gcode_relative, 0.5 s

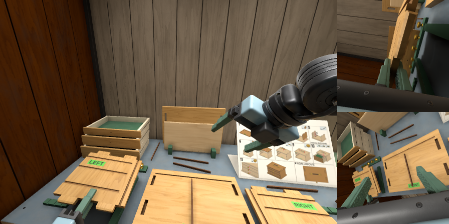R 525 -204 322, 62 28 -74, -22 -84 -50, 96. L 574 222 99, 97 -18 15, 17 9 -98, 12. Base. Head -4 17. Camera 216 -7 494, 95 -7 -29, -7 -100 0

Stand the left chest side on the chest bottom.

T1 G91 G1 X-2.3 Y-0.8 Z6.6 A10.6 B10.4 C-12.5 S88.5
T2 G91 G1 X-13.9 Y13.2 Z33.0 A7.3 B-17.5 C4.2 S1.9
